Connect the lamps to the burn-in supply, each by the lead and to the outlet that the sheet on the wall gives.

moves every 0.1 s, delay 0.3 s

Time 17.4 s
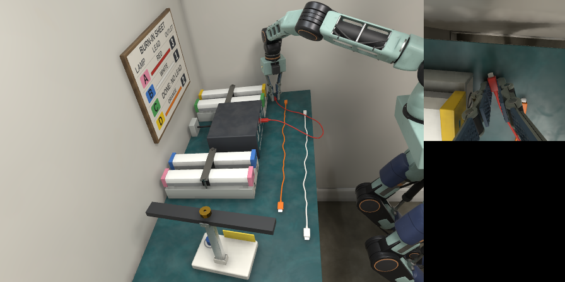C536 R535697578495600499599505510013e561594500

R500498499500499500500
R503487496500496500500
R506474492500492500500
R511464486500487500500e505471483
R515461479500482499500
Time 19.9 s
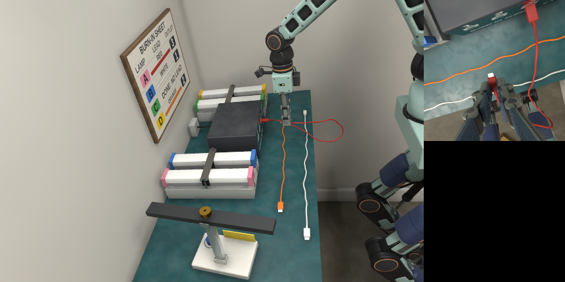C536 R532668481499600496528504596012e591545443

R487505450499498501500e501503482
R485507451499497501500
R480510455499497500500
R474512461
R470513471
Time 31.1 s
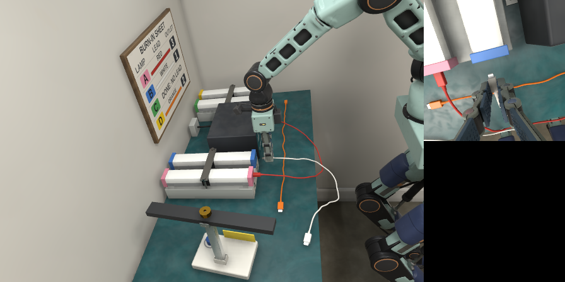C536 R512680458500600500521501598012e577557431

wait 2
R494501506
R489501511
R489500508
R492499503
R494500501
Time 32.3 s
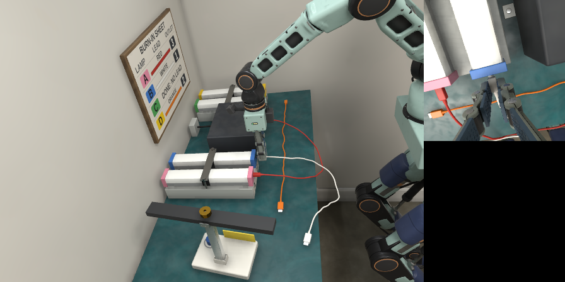C536 R507680462501600499522500598012e573560433

R490500503501500504500
R493500502501500504500
R496499501501500502500
R499499500500500500500
R500499500
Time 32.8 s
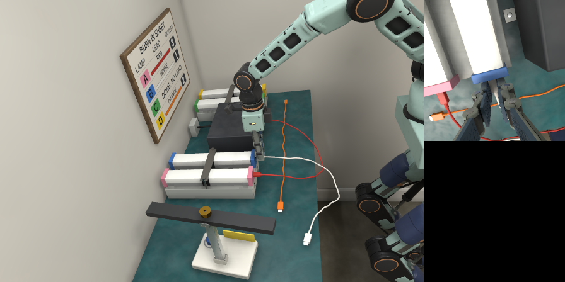C536 R506680462500600500522500598012e572560433

R502499500500500500500
hold
hold
R502499500500500499515
hold
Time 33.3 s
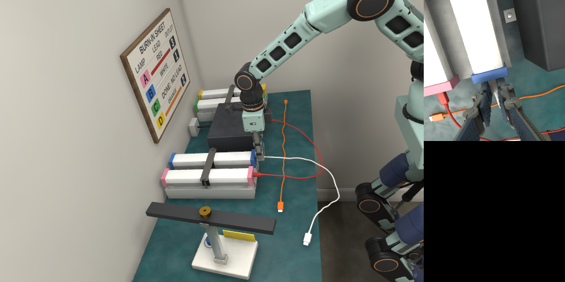C536 R506680462500600500522500598012e573560433

R501499500500500500500
hold
R503493499
R509481498e514489496
R514473490500496500500
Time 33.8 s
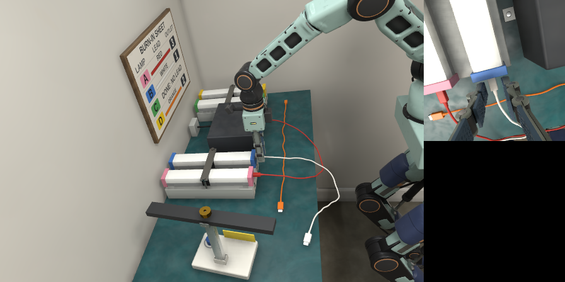C536 R506680462500600500522500598027e573560433

R517473478500490500500
R516481466500483500500
R512491455500476499500
R509499450501473499500
R508501448500472499500
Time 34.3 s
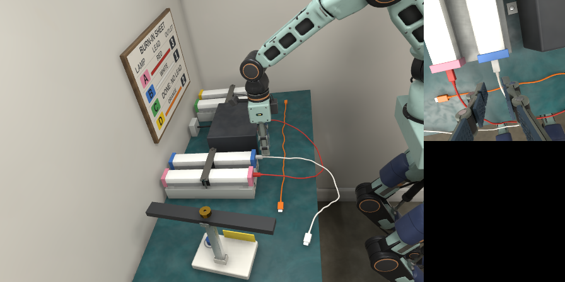C536 R512669455499600500511500599027e585551431

R508501448500472500500
R508501449500472500500e509499488
R509501449500473500500e508500487
R510501449500473500500e507501489
R510501448499473500500e505502489
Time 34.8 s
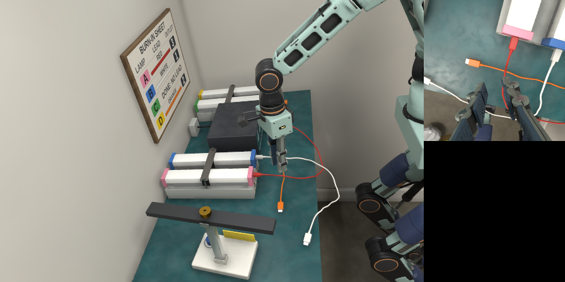C536 R518668427500600500460500592027e592549426

R510502449499473500500
R509509453500476500500
R508522459500480500500
R506532471499485500500
R503536487499493500500
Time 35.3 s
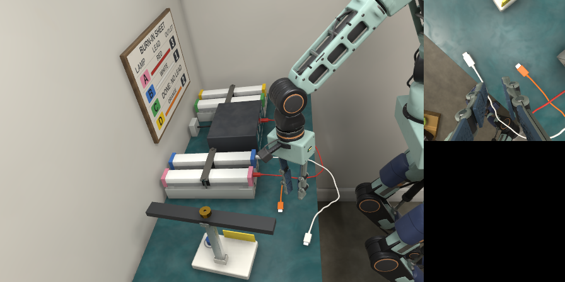C536 R523669400500600500420500560027e594551419

R501533497499498500500
R500527500
R500517500
R500507500
R499501500
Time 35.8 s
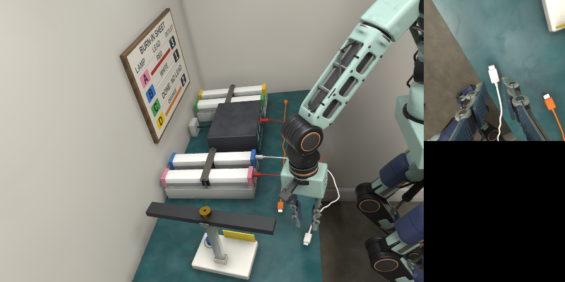C536 R526686389500600500410500544027e587558412

hold
hold
R501507501503500498500
R501514501506500497500
R500515500505500498500
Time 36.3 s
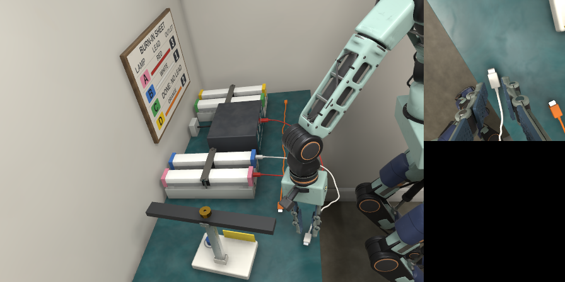C536 R526689389500600500410500544027e586559412

R500512500
R501509500
R500507500e499504495
hold
hold
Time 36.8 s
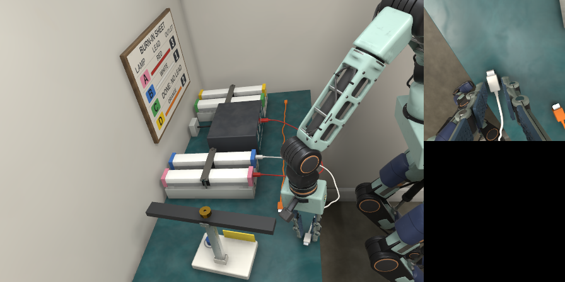C536 R526695390503600506410500544027e584564407

hold
R500501500500500500473
hold
hold
hold
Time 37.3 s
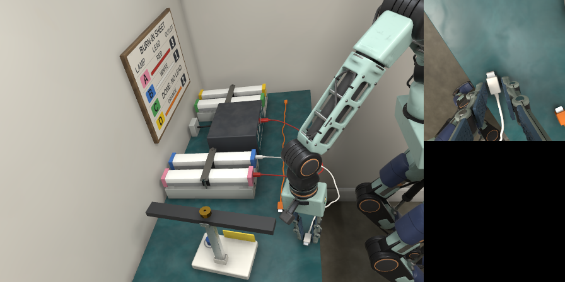C536 R526696390503600505410500544027e584565407

R500500500
hold
R500493502500502500500
R499481506500506500500
R498469512500513501500
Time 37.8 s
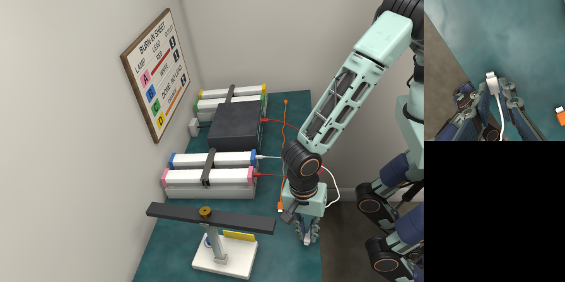C536 R526696390503600505410500544016e584565407

R497463519500520501500
R496463526499525500500
R496468533499527500500
R497475540500527500500
R498480545500526501500e509488515
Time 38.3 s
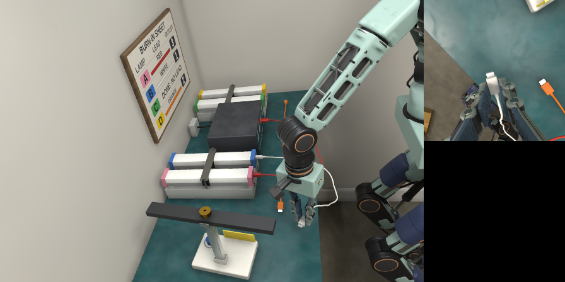C536 R524680398502600504427499568016e590556413

R498486548499525501500e507490515
R499488549500525501500
R499490549500523500500
R501492549500521501500
R503495550500518501500
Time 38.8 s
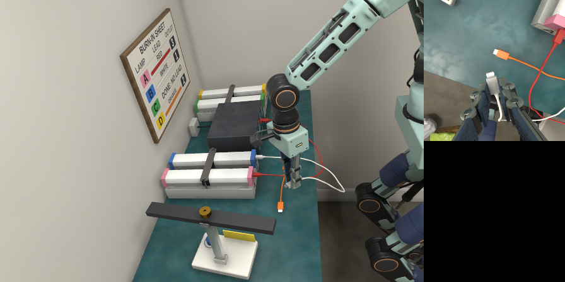C536 R523670422502600501469500595016e594549423

R504497549500515501500
R506500550500513500500
R508501550501511500500e495499511
R508502549501509500500e494500510
R508503549501508500500e492501513
